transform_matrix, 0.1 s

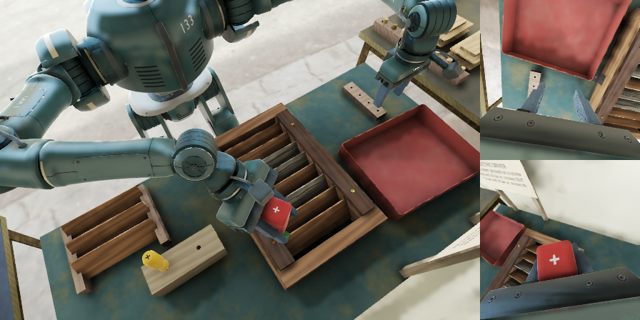R 591 2 252, 58 39 -71, 56 -83 1, 42. L 450 423 187, 0 1 -100, 0 -100 -1, 56. Base. Camera 694 -105 743, -46 19 -87, 51 85 -8
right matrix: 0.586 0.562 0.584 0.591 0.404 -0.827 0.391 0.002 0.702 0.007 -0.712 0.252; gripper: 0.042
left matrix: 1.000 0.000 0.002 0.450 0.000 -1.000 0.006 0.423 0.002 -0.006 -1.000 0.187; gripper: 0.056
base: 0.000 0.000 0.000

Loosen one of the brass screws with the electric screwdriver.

right matrix: 0.580 0.580 0.572 0.578 0.417 -0.815 0.403 0.003 0.700 0.005 -0.714 0.271; gripper: 0.032
left matrix: 1.000 0.000 0.001 0.451 0.000 -1.000 0.006 0.423 0.001 -0.006 -1.000 0.187
